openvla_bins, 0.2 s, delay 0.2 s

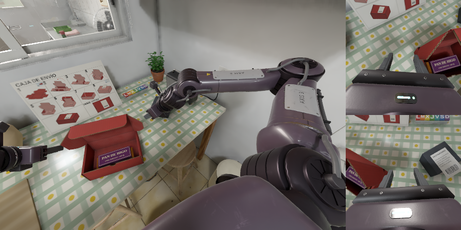R -105 -11 616, -54 24 81, 60 -56 57, 57. L -465 128 483, -3 6 100, 100 -4 3, 57. Base. Camera 592, 0 -70 -72

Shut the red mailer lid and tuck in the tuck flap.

124 134 123 128 130 130 132 133 128 128 128 130 130 132 128 128 128
